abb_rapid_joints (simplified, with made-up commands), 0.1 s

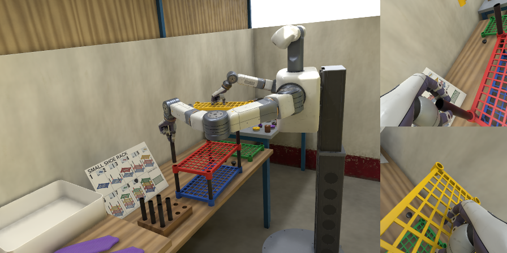R joints 32 71 -18 102 66 -72 17, 550 -449 352, 0 1 -100, 100 2 0, 34, tips 15 11 124, 15 75 125, 6 45 63, -10 43 56, -22 42 51. L joints 82 43 -78 84 87 -59 -7, 647 167 342, 0 0 -100, -70 72 0, 14, tips 15 -31 124, 24 -59 125, 7 -60 125, -10 -42 56, -22 -42 51. Torso joints 704. Base. Camera 50 1474 848, 33 -89 -30, -94 -32 -10
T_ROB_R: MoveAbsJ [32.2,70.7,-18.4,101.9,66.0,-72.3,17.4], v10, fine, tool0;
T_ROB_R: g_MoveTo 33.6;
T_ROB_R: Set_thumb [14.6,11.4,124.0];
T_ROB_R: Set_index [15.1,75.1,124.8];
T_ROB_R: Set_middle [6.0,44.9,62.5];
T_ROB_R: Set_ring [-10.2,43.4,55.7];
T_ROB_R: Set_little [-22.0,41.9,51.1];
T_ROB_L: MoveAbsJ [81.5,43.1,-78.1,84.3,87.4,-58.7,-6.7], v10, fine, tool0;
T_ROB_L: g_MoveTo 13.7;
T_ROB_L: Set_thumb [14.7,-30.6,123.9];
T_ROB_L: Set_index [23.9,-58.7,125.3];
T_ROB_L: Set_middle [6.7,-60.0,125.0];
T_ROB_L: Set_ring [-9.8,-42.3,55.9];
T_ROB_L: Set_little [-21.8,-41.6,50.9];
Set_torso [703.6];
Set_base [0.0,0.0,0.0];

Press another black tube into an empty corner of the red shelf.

T_ROB_R: MoveAbsJ [32.3,70.7,-18.4,101.9,66.0,-72.5,17.4], v10, fine, tool0;
T_ROB_R: g_MoveTo 18.4;
T_ROB_R: Set_thumb [15.2,28.6,122.1];
T_ROB_R: Set_index [17.0,59.1,122.7];
T_ROB_R: Set_middle [6.1,44.9,62.4];
T_ROB_R: Set_ring [-10.3,43.7,55.4];
T_ROB_R: Set_little [-21.4,41.3,51.3];
T_ROB_L: MoveAbsJ [80.7,43.6,-77.9,84.7,87.4,-57.6,-6.9], v40, fine, tool0;
T_ROB_L: g_MoveTo 0.0;
T_ROB_L: Set_thumb [16.8,-50.3,117.5];
T_ROB_L: Set_index [21.7,-48.0,121.4];
T_ROB_L: Set_middle [6.0,-50.1,120.8];
T_ROB_L: Set_ring [-9.9,-42.5,55.8];
T_ROB_L: Set_little [-21.5,-41.6,50.9];
